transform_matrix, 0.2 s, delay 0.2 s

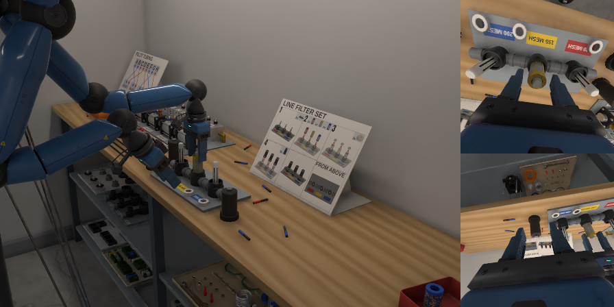R 354 -220 166, 57 0 -82, 0 100 0, 49. L 580 0 119, 1 0 -100, 0 100 0, 55. Base. Camera -237 -1327 711, 55 76 -35, 81 -58 0
right matrix: -0.821 0.002 0.571 0.354 0.001 1.000 -0.001 -0.220 -0.571 -0.001 -0.821 0.166; gripper: 0.049
left matrix: -1.000 0.003 0.007 0.580 0.003 1.000 0.000 0.000 -0.007 0.000 -1.000 0.119; gripper: 0.055
base: 0.000 0.000 0.000

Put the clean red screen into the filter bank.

left matrix: -0.998 -0.062 0.020 0.583 -0.062 0.998 -0.002 0.031 -0.019 -0.003 -1.000 0.167; gripper: 0.060
